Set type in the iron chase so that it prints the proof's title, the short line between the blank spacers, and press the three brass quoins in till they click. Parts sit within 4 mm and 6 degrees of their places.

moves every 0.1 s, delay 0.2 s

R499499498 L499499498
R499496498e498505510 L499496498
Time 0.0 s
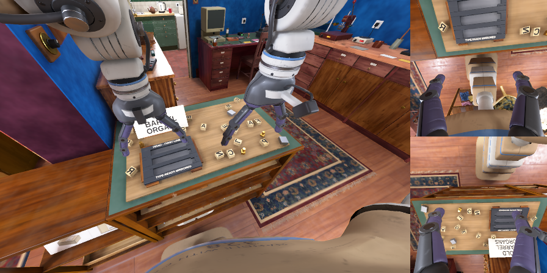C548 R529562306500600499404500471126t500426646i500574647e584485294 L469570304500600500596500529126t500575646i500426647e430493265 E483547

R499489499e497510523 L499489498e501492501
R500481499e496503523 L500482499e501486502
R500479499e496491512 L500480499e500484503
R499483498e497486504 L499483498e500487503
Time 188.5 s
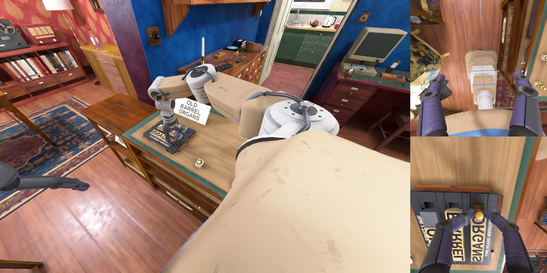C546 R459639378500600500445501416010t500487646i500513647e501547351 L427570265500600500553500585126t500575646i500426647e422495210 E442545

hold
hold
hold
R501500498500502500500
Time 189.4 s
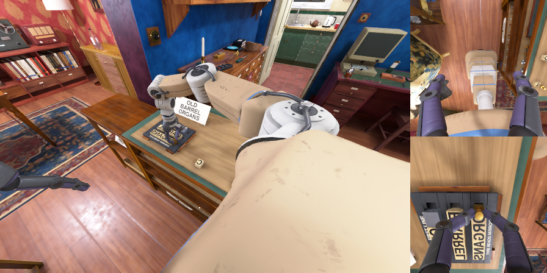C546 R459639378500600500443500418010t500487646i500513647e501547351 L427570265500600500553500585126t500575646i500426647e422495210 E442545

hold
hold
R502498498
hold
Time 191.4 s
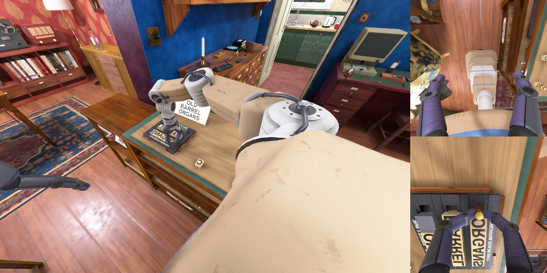C546 R459643378500600500443500418009t500488646i500513646e500550350 L427570265500600500553500585126t500575646i500426647e423495210 E442545

Rt500506498i500490497
Rt500505498i500492497
R502497498i500492497
R502496498t500505498i500493497
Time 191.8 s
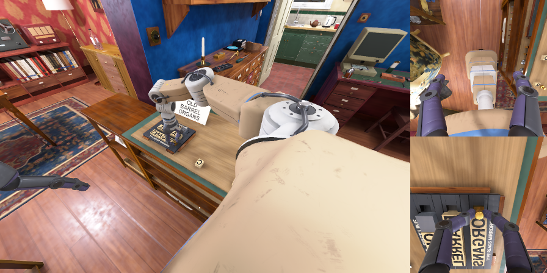C546 R459643378500600500443500418010t500487646i500513647e500550350 L427570265500600500553500585126t500575646i500426647e422495210 E442545

hold
Rt500504498
Ri500493498
hold
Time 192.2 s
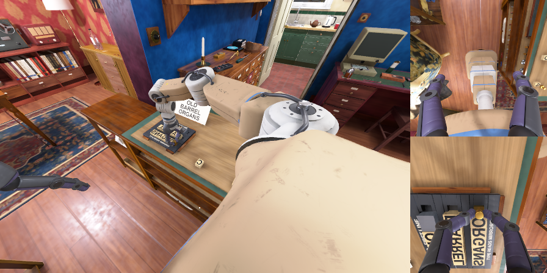C546 R459642378500600500443500418010t500487646i500514647e500550351 L427570265500600500553500585126t500575646i500426647e422495210 E442545

Rt500507497i500489496
R502501498t500517492i500475488
R502504499t500527485i500462476
R503506499t500531481i500456468
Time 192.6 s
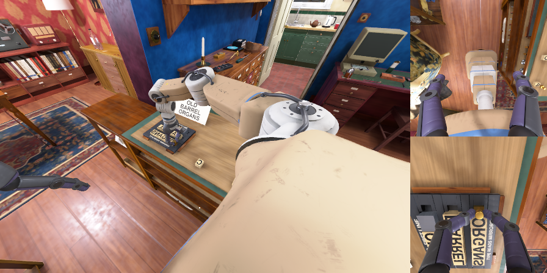C546 R459642378500600500443500418010t500487646i500514647e500550351 L427570265500600500553500585126t500575646i500426647e422495210 E442545

R504508499
R504510499t500529482i500456469
R504512499
hold
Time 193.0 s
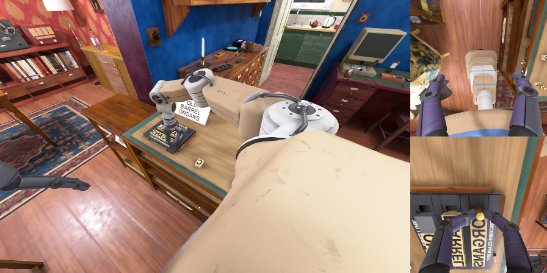C546 R458644379500600500443500418007t500489644i500513646e499551351 L427570265500600500553500585126t500575646i500426647e422495211 E442545

hold
R504506498t500526485i500458473
R503500498t500521489i500465480
R503498498t500515493i500473487
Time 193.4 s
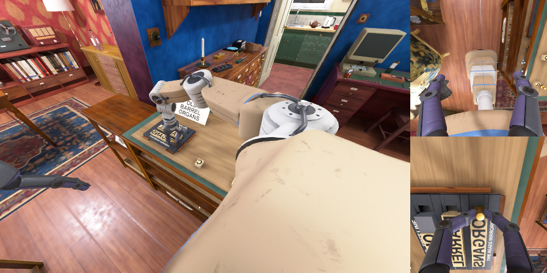C545 R458644379500600500443500418007t500489644i500514646e499551351 L426570266500600500553500585126t500575646i500426647e422495212 E442545

R502496498t500511496i500479492
Rt500508497i500483494
R502497497t500507498i500486495
Rt500506498i500488496
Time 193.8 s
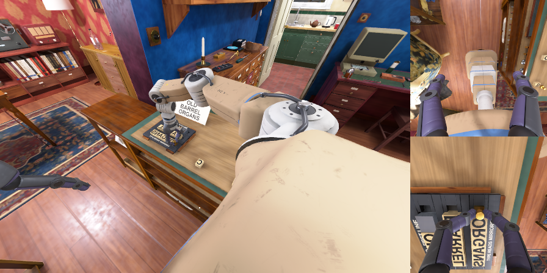C546 R459643378500600500443500418009t500488645i500514647e500550350 L427570265500600500553500585126t500575646i500426647e423495210 E442545

Rt500506498i500490497
R502498498t500504498i500493497
Rt500501499i500497499
Rt500499500i500501500
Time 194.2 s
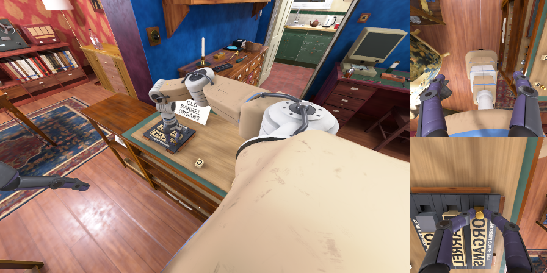C546 R459643378500600500443500418010t500487646i500514647e500550350 L427570265500600500553500585126t500575646i500426647e422495210 E442545

Rt500497500i500503500
Rt500496500i500504500
Rt500497500
Ri500501500
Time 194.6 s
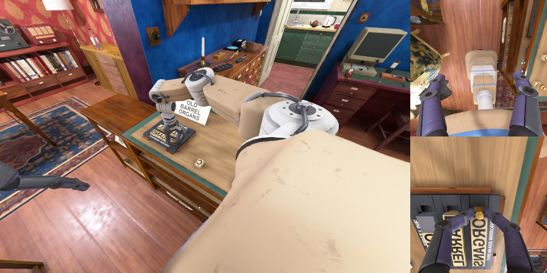C546 R459643378500600500443500418016t500484646i500517647e500550350 L427570265500600500553500585126t500575646i500426647e422495210 E442545

Rt500499500
Rt500499500
R501497498500498500500
R501496498500496500500
R501494497
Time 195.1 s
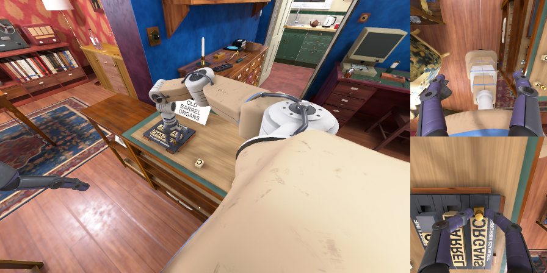C546 R459643378500600500443500418019t500482646i500518647e500550350 L427570265500600500553500585126t500575646i500426647e422495210 E442545

R501494497500498500500
R501495497
hold
hold
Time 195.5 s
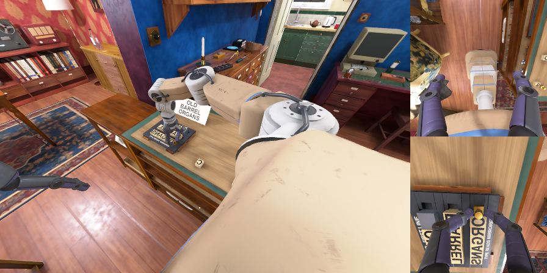C546 R459641378500600500446500416020t500482646i500518647e500549351 L427570265500600500553500585126t500575646i500426647e422495210 E442545

Rt500505500i500494500
hold
R501498498t500505500i500494500
Rt500502500i500497499
Rt500513494i500480490
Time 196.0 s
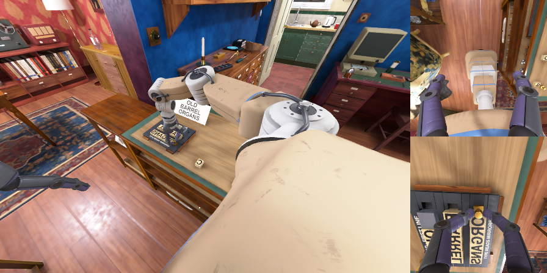C546 R459641378500600500447500415013t500485646i500514647e500549351 L427570265500600500553500585126t500575646i500426647e422495210 E442545

Rt500524486i500465478
Rt500531480i500457468
Ri500457469
Rt500529482
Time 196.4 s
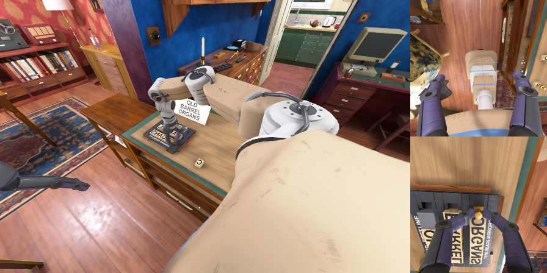C546 R459641378500600500447500415009t500487646i500512646e500549351 L427570265500600500553500585126t500575646i500426647e422495210 E442545

Rt500528483
hold
hold
R502500498
R502503498
